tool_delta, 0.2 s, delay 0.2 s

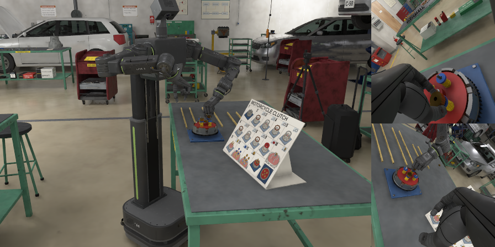R -23 366 1495, -1 100 0, 76 0 65, 21, tips 13 16 104, 13 62 105, 5 36 62, -9 33 56, -18 33 49. L 131 542 1801, 0 100 0, 86 0 52, 13, tips 14 -21 104, 13 -55 105, 6 -38 53, -9 -36 47, -18 -35 43. Base. Camera 1504, 0 31 95, 100 0 0

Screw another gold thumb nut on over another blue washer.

R500500500500500500500t500500500i500500500m500500500r500500500l500500500 L492510499500500500507t499505500i500493500m500501503r500500501l500502502 B500500500
